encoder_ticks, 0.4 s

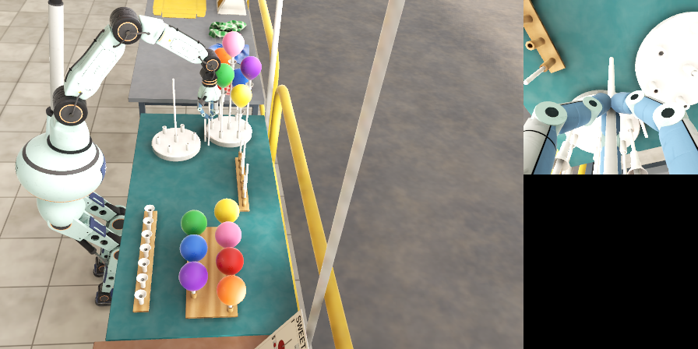R joints -4 23 93 -2 55 -114, 503 32 235, 0 -2 -100, -50 87 -2, 2, tips 0 -8 146, 7 4 146, -10 6 146. Torso joints 252. Base. Camera 143 -1703 1435, 26 72 -65, 96 -27 8
2001,2310,3108,2025,2671,746,2,0,-8,146,7,4,146,-10,6,146,252,0,0,2048

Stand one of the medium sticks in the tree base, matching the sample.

1898,2269,3178,2021,2644,852,0,0,2,141,-5,-2,138,3,-2,138,252,0,0,2048
